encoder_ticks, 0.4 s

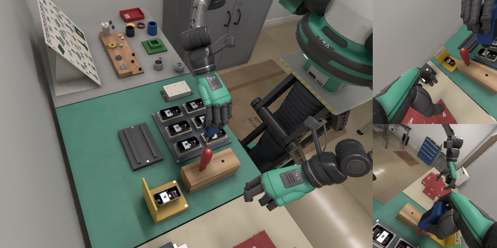R joints 68 38 -70 99 100 -63 -42, 445 9 1030, -1 13 -99, -7 99 13, 36, tips 16 20 124, 22 71 125, 4 71 125, -12 69 122, -27 67 109. L joints 110 82 -121 129 58 -47 45, 440 245 1002, -1 -3 -100, -97 26 0, 54, tips 15 -12 124, 23 -81 125, 6 -81 126, -10 -40 66, -21 -40 59. Torso joints 346. Base. Camera 775 337 1584, -35 -49 -80, -89 45 11
2825,2477,1256,3178,3189,1337,1566,36,16,20,124,22,71,125,4,71,125,-12,69,122,-27,67,109,3296,2976,667,3512,2710,1518,2557,54,15,-12,124,23,-81,125,6,-81,126,-10,-40,66,-21,-40,59,346,0,0,2048

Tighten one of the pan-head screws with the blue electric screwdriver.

2814,2498,1276,3074,3265,1270,1404,21,18,62,107,21,47,117,5,60,121,-12,63,120,-27,67,109,3294,2976,666,3512,2707,1519,2558,54,15,-12,124,23,-81,125,6,-81,125,-10,-40,66,-21,-40,60,347,0,0,2048
